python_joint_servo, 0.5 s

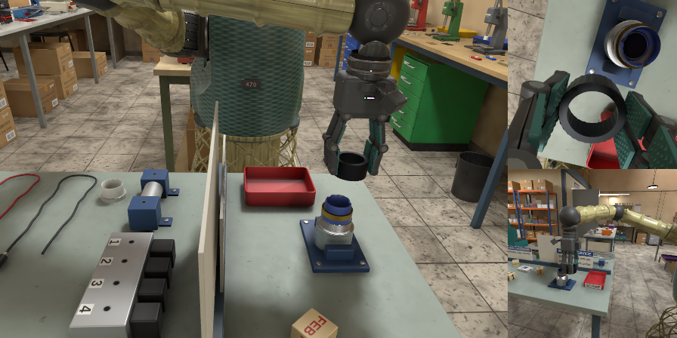R joints 109 12 79 88 109 85 -108, 734 150 992, 1 -1 -100, 1 -100 1, 56. Torso joints 545. Base. Camera 1298 -52 1270, -88 6 -46, 5 100 4
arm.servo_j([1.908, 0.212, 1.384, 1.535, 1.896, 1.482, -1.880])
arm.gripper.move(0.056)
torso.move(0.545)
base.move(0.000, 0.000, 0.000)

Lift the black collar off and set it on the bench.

arm.servo_j([1.857, 0.188, 1.340, 1.660, 1.837, 1.383, -1.743])
arm.gripper.move(0.051)
